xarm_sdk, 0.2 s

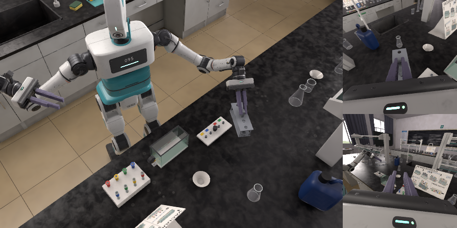R 346 -389 453, 66 73 -17, 73 -68 -9, 26. L 627 403 240, 76 -29 -58, -35 -93 0, 11. Base. Camera 1233 -341 1357, -54 30 -79, 47 88 1
right.set_servo_cartesian([345.8, -389.4, 453.1, -152.7, -78.7, 20.0])
right.set_gripper_position(174)
left.set_servo_cartesian([627.3, 402.8, 240.4, -179.9, -54.8, -20.8])
left.set_gripper_position(76)
base.move(0.0, 0.0, 0.0)

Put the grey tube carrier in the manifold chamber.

right.set_servo_cartesian([345.8, -389.4, 453.4, -152.6, -78.7, 19.9])
left.set_servo_cartesian([614.9, 347.8, 240.4, -179.9, -54.8, -29.3])
left.set_gripper_position(0)
